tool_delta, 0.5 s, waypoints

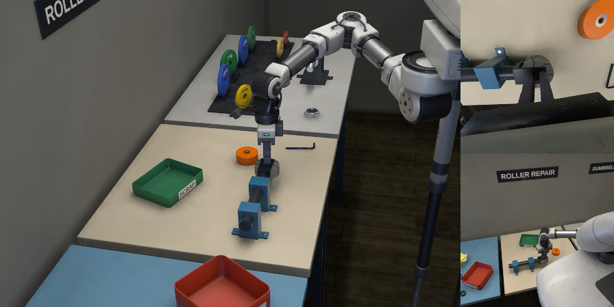R 62 883 1433, 0 100 0, 8 0 100, 12. Base. Camera 984, -2 52 86, 100 5 0

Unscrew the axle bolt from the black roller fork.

R500500500500500378488 B500500500
